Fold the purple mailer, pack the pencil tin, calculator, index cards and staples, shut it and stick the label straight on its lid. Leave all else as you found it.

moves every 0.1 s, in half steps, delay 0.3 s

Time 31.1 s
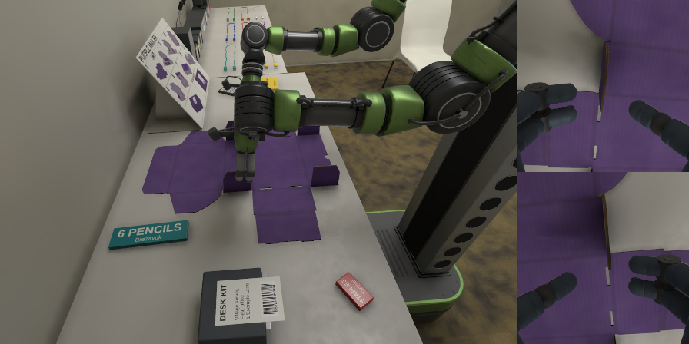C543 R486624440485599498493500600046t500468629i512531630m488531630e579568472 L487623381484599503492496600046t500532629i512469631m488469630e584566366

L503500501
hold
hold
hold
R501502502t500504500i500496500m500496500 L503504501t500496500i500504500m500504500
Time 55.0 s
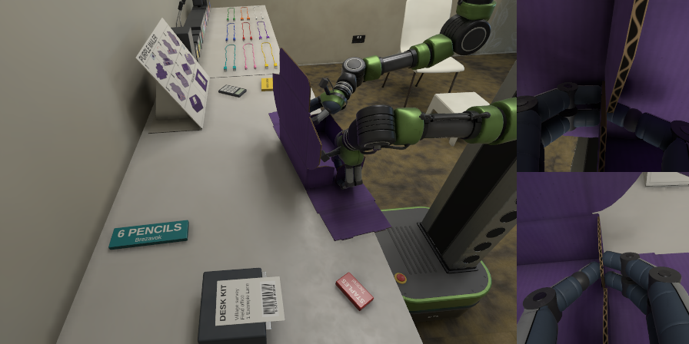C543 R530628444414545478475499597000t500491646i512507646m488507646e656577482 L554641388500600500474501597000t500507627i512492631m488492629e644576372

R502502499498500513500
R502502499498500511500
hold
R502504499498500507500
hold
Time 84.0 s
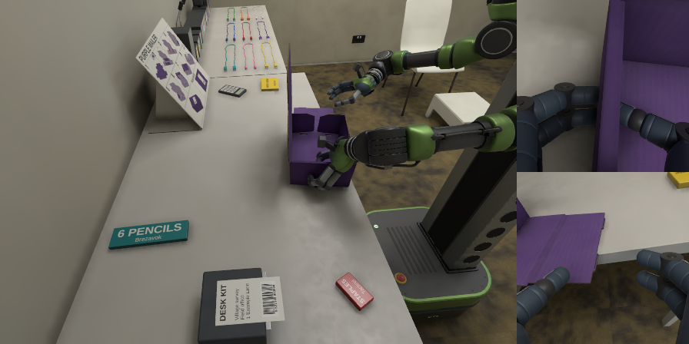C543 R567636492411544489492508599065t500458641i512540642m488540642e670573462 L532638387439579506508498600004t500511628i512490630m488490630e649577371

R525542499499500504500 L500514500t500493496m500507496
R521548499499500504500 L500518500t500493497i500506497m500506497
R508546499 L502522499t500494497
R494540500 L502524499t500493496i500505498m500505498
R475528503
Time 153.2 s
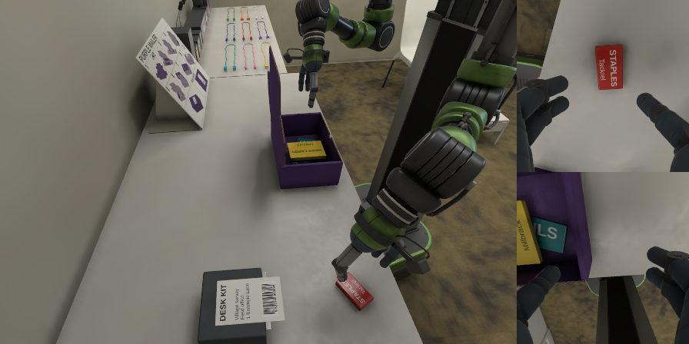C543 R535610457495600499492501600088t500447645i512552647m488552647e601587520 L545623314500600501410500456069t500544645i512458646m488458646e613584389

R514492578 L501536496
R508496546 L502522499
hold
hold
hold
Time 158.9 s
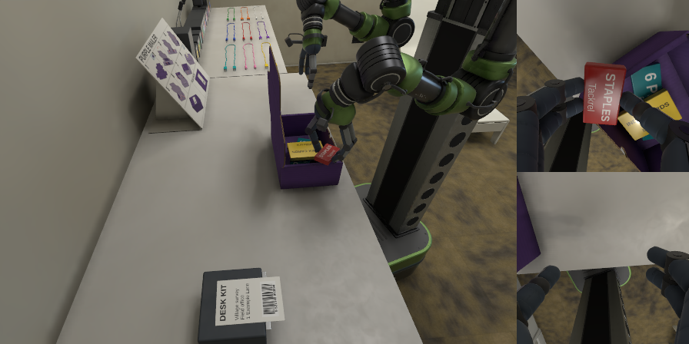C543 R538608481495600500492500600088t500447645i512552647m488552647e617584519 L539611387499600497421501561033t500525645i512475646m488475647e627588408

L475526601504548499500
L473538589504544499500
L477552566504532499500
L484560544502522499500
L494566524
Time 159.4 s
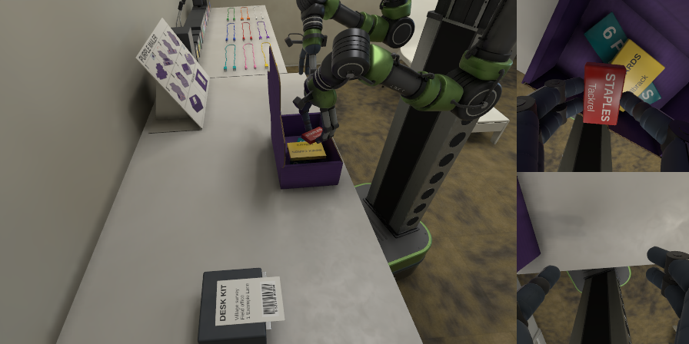C543 R538608481495600500492500600088t500447645i512552647m488552647e617584519 L534613408500600499446501584033t500525645i512475646m488475647e624587408

L498564511
L501552504
L503538501
L502522499
hold
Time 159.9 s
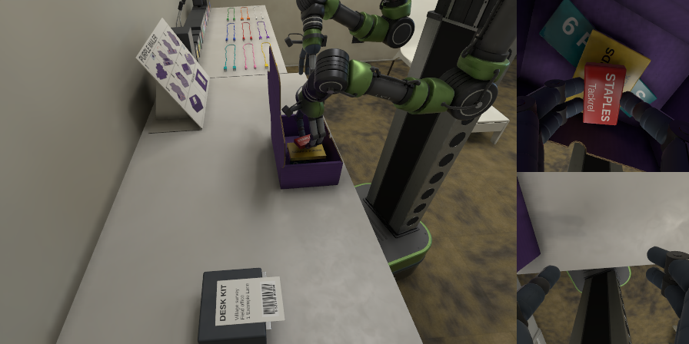C543 R538608481495600500491500600088t500447645i512552647m488552647e617584519 L531625416501600500457501590033t500525645i512475646m488475647e622587408

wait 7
Lt500496499i500503499m500504499
Lt500499500i500501500m500501500
Lt500502500i500498500m500498500
Lt500503500i500497500m500497500
Lt500504500i500496500m500496500
Lt500507500i500493500m500493500
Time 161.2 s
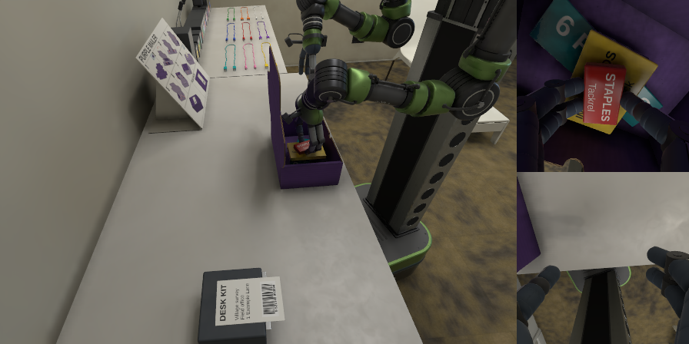C543 R537608481495600500492500600088t500447645i512552647m488552647e617584519 L531629415501600500457500590034t500525645i512474646m488474647e623587408

Li500495500
hold
Lt500502500
Li500499500
hold
hold
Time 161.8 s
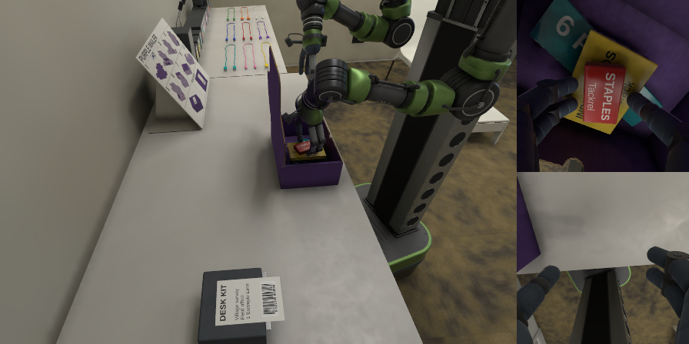C543 R537608481495600500492500600088t500447645i512552647m488552647e617584519 L531629415500600500457500590051t500534645i512467646m488466647e623587408

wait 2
L504494499
L504486499
L504472499
L503454501
L504440499499504503500
L507434495498508507500
L510438488496516512500
L513448478492524520500
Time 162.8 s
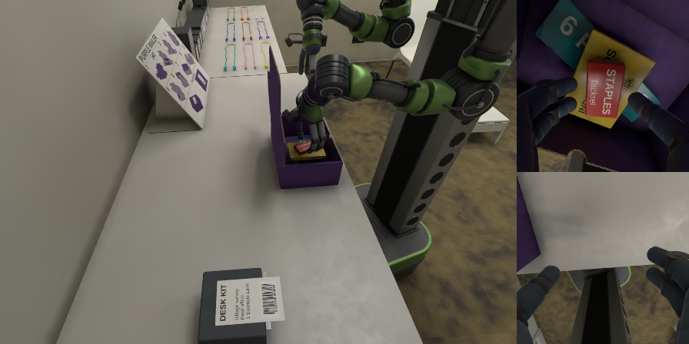C543 R538608481495600500492500600088t500447645i512552647m488552647e617584519 L531626415500600500457500590051t500534645i512466646m488466647e623587408

L512460470490530525500
L512468462489534528500
L507472455488536530500
L503472450488536530500
L499468451486536531500
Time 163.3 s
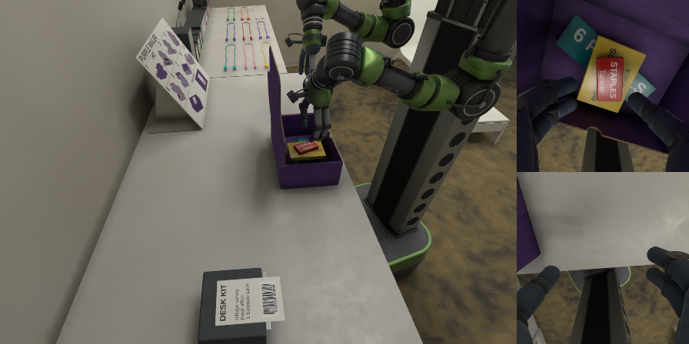C543 R537608481495600500491500600088t500447645i512552647m488552647e617584519 L533615412491600497468500595051t500534645i512466646m488466647e624587408

L499464451487534528500
L498464458488530526500
L499466468490522521500
L499476481494514513500
L500486489496508508500
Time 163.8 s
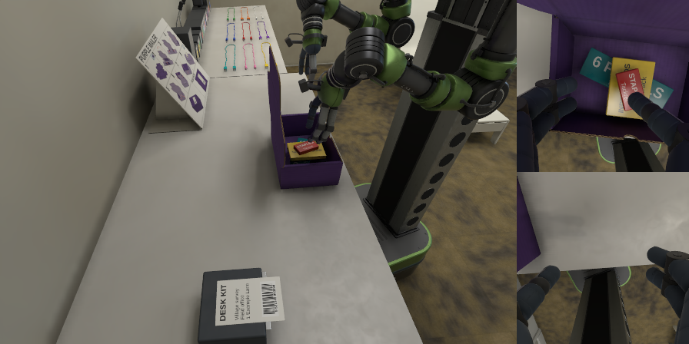C543 R538608481495600500492500600088t500447645i512552647m488552647e617584519 L532608403469595493492504600051t500534645i512466646m488466647e629588409

hold
L502496499
hold
hold
R503498501
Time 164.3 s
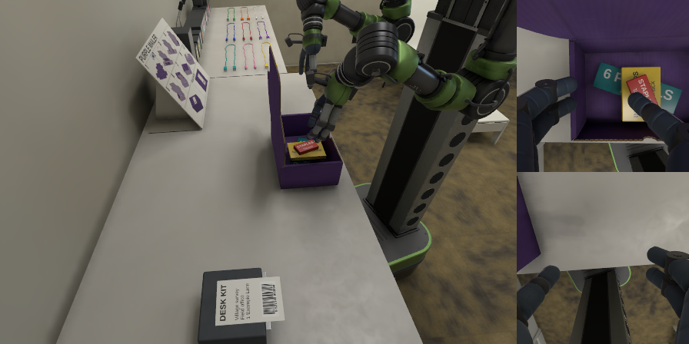C543 R538608481495600500492500600088t500447645i512552647m488552647e617584519 L532604398459591493502508600051t500534645i512466646m488466647e629588409

R503490501e500492500 L503492501e500492500
R503476501e500478500 L503478501e500478500
R503460501e500462500 L503458501e500462500
R503444501e496452499 L500442500e496450499
R503436501e495448498 L502434499e495446498
R502436499e496446499 L502436499e496446499
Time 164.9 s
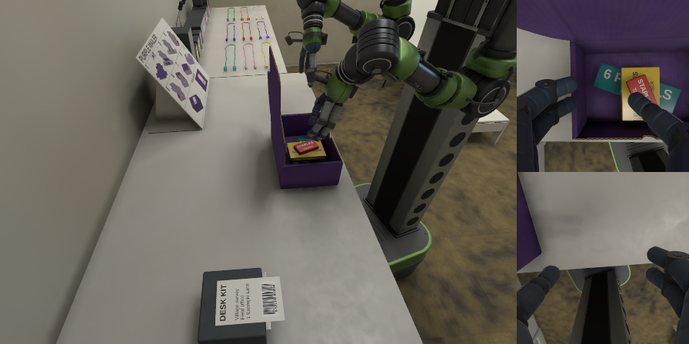C543 R538606481495600500492500600088t500447645i512552647m488552647e617583519 L532602398459591493502508600051t500534645i512466646m488466647e629587409

R500438500e496446499 L503440501e497444499
R502442499e498444501 L503444501e500444500
R503444501e500444500 L503444501e500444500
R503446501e502444499 L503444501e500444500
R503446501e500444500 L503444501e500444500
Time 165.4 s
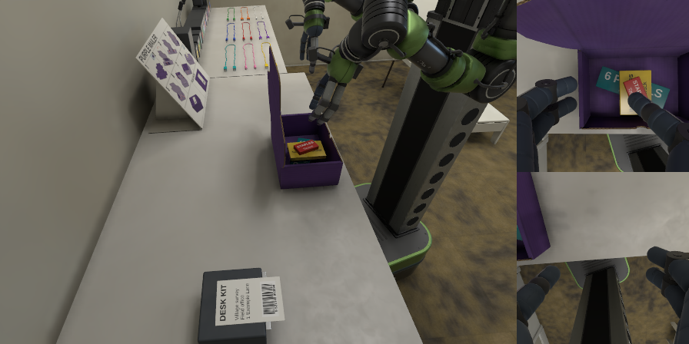C543 R538594481495600500491500600088t500447645i512552647m488552647e616573519 L532590398459591493502508600051t500534645i512466646m488466647e628576408

R503448501e502444499 L503446501e503444501
R503456501e504442501 L503456501e505444502
R503470501e505458502 L503472501e507458502
hold
hold
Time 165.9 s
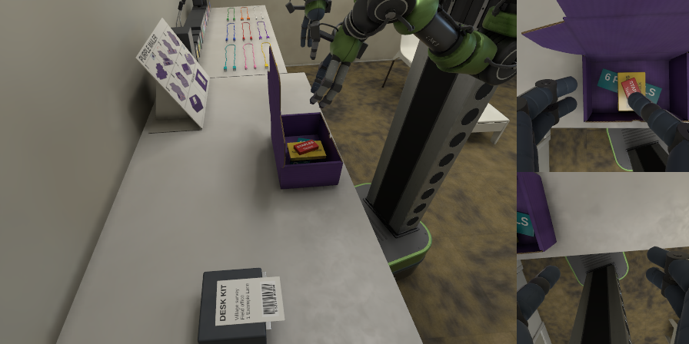C543 R538583481495600500491500600088t500447645i512552647m488552647e616562519 L532579398459591493502508600051t500534645i512466646m488466647e628565408

hold
hold
B499502498
B496510492
B491523482
B486537472
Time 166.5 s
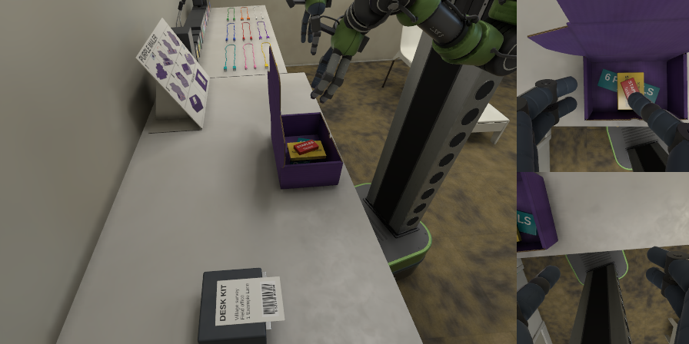C543 R538580482495600500492500600088t500447645i512552647m488552647e617556519 L532577398459591493502508600051t500534645i512466646m488466647e629560409

R511496490 B483548463
L510498488 B480555457
B479559454
B479558455
B481554458
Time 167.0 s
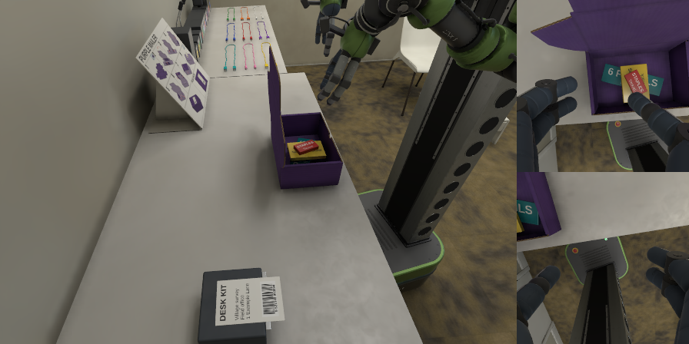C543 R551580477495600500501500600088t500447645i512552647m488552647e630556509 L537576394459591497511509599051t500534645i512466646m488466647e634560398

B484545464
B488535472
B492522482
hold
hold
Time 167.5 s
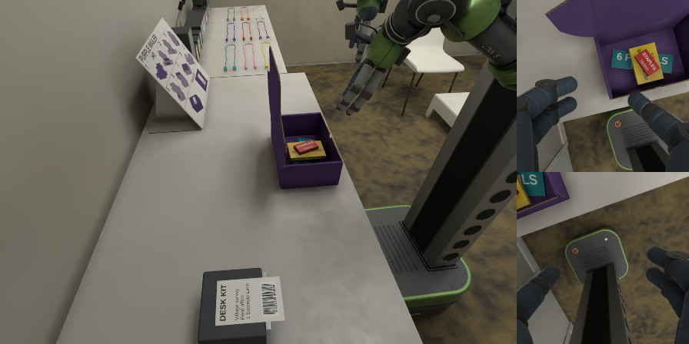C543 R571580463495600501516500599088t500447645i512552647m488552647e655556483 L546576384458591504526508596051t500534645i512466646m488466647e642560373

hold
hold
hold
hold
hold
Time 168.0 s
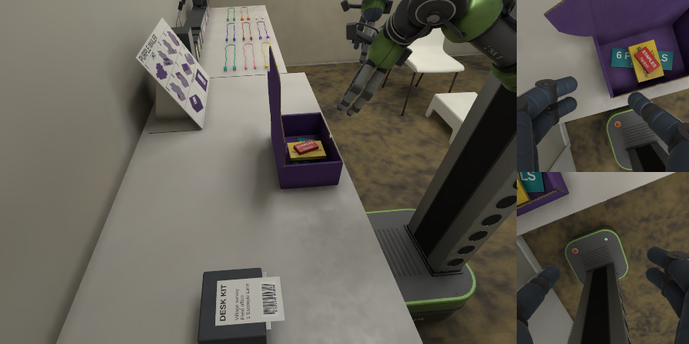C543 R573581463496600501518500598088t500447645i512552647m488552647e659556478 L546576385459591504528509596051t500534645i512466646m488466647e642560369

hold
hold
hold
R488502502499496504500t500505500i500495500m500496500 L496500499499502503500i500501500m500501500
R475502501501490508500t500512500i500488500m500489500 L488500491499504504500
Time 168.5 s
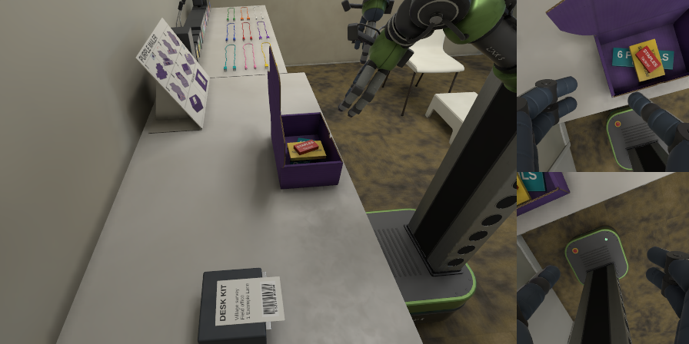C543 R574580462495600501518500598088t500447645i512552647m488552647e659556478 L546576383459591504528508596051t500534645i512466646m488466647e643560369

R452504498501480515500t500512500 L474502482498508507500
R434508499503472520500t500512500i500488500m500489500 L463504475497510510500
R419510500503466526500t500501500i500495500m500494500 L456508472497514514500
R413510500502462529500t500504500i500497500 L451508471495516517500
R413510502501460532500t500503500i500497500m500497500 L454510472495516517500
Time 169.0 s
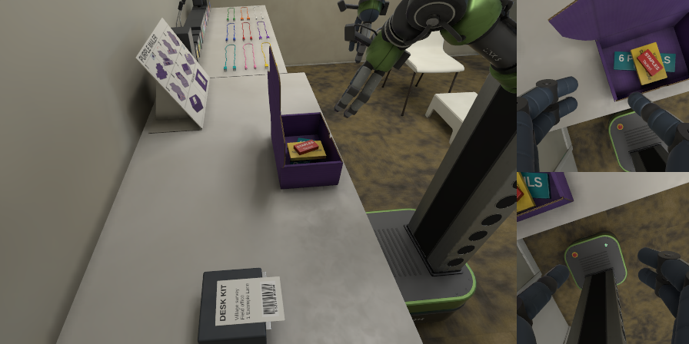C543 R569581463491600501511500599067t500458645i512542647m488543647e657557478 L544577382457590505530510595050t500534645i512467646m488467647e641560369

R417508501502458533500t500505500i500495500m500495500 L458510473495518517500
R422508501503458533500t500501500i500499500m500499500 L463510473495518517500
R423508500503458533500t500504499i500497499m500496499 L465512474497518516500
R424508502503460533500t500502500i500498500 L465512474498518518500
R424510502503460533500t500503500i500497500 L464514477498518518500
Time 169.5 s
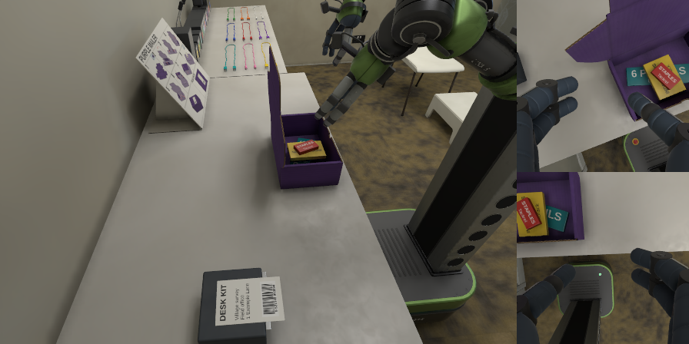C543 R551583463471596497485498599054t500464646i512535647m488536647e646559478 L534579377448585508539516591050t500534645i512467646m488467647e636560368

R424510502503460533500t500500501i500500501m500500501 L464514477497518516500
R423510500503458531500i500500501m500500501 L465516479497518516500
R422510503501458532500t500499500i500501500 L466516478497518516500
R420508502501458532500m500499500 L466518478497518516500
R418508502503458533500i500500499 L465520479497518516500
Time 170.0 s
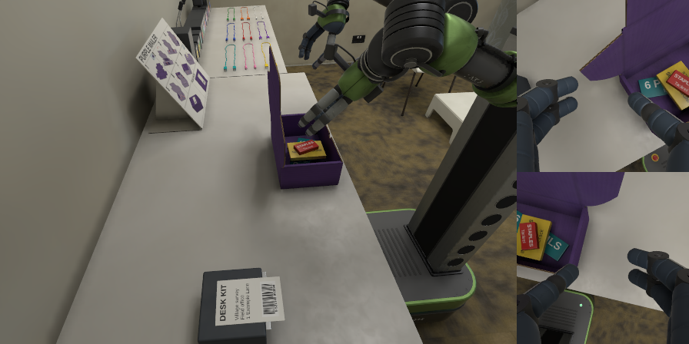C543 R535585462453587488458490590050t500466646i512533647m488534647e637560478 L526581372440579514548522585050t500534645i512467646m488467647e632559366

R415510501503460533500 L463520480499518515500
R411510503503460531500 L461520480499518515500
R413510502502464529500 L462522482499518515500
R426508502503470525500 L467518485500514513500
R445506501502478518500 L474514488499510509500
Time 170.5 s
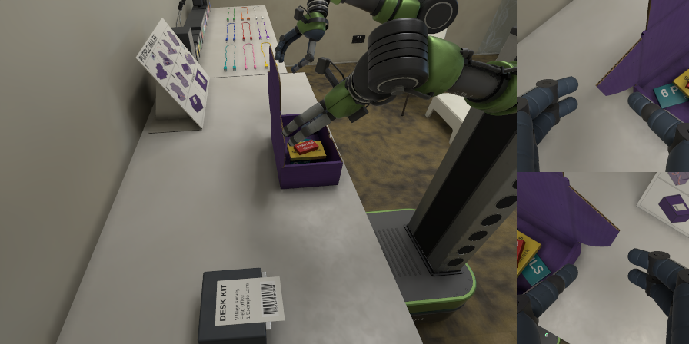C543 R517587462440576473438477575050t500466646i512533646m488533647e625560480 L518585368434572521556529578050t500534645i512467646m488467647e627559365

R467502502 L485506495
L495502498
hold
hold
hold
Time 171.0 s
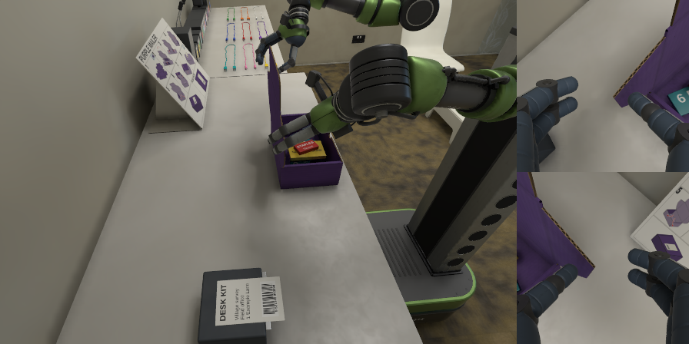C543 R504589462436568463429467563050t500466646i512533646m488533647e613558482 L512589365431568526560533573050t500534645i512467646m488467647e622558362

hold
hold
hold
R504500499
hold
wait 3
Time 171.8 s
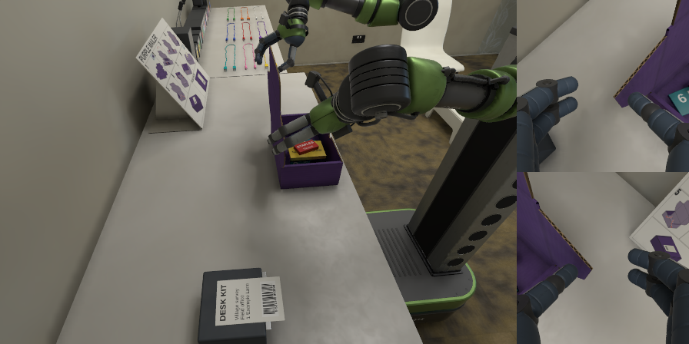C543 R504589462436568463429467563050t500466646i512533646m488533647e612558482 L512589365431568526560533573050t500534645i512467646m488467647e622558362

R502500495t500508500i500492500m500491499 L502500506502500499500t500492500i500508500m500509500
R504504488497500497500t500512500i500488500m500487499 L500504513504498499500t500488500i500512500m500512500
R504508477495502493500t500512500i500488500m500487500 L500508523507496495500t500488500i500512500m500512500
R505512468495504491500t500503499i500498500m500498500 L500514534507494491500t500498500i500502500m500502500
R506516459494506489500t500512496i500492498m500491498 L501518542509492488500t500489497i500508498m500509497
R506518457493506488500t500502500i500498500m500499500 L501518544509490488500t500498500i500501500m500502500
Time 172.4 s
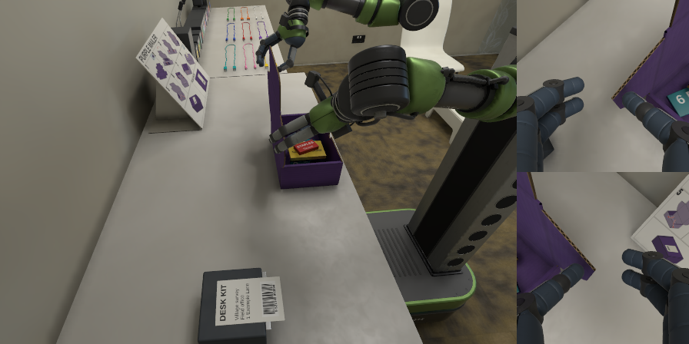C543 R504589461437568463429468563034t500474646i512525646m488524646e612558481 L512589366431568526560532573034t500526645i512475646m488475647e622558363

R505516462494506489500t500510497i500492498m500491498 L502516540509492490500t500489496i500509497m500510497
R506512470495504491500t500498502i500499501m500500501 L501512532508492493500t500488496i500510497m500510497
R506506481496506495500t500505499i500496499m500495499 L501506521505494496500t500488495i500511497m500511496
R507504489497508497500t500510497i500492498m500491497 L504502511503492497500t500491497m500511497
R511500496499518496500t500497501i500501501m500501500 L508500505503484497500t500492498i500506499m500513496
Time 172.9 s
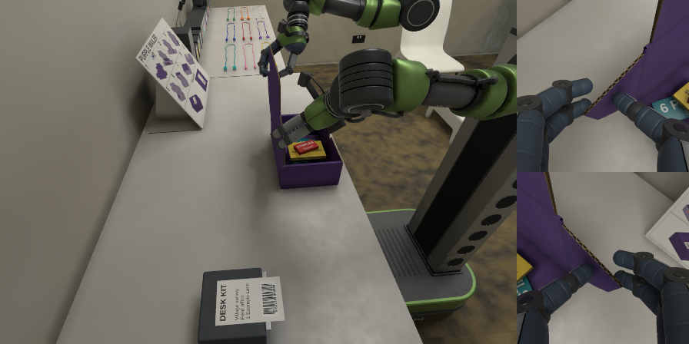C543 R505593453440571463429476567016t500484643i512517645m488517646e612558480 L512593374435571526558524578015t500516643i512483645m488483645e622558364

R514498497498526494500t500494502m500503501 L513500506502474495500t500495499i500503500m500510497
R518498498498538494500t500492503 L517500506504462494500t500498501i500500501m500507498
R522500496497544492500t500497502m500502501 L520500508504456494500t500501502i500497502m500505499
R524500495497548492500t500499500 L522500507506452493500t500504502i500496501m500504499
R523498494495550491500t500501500m500499500 L521502510506450493500t500505502i500495502m500503499
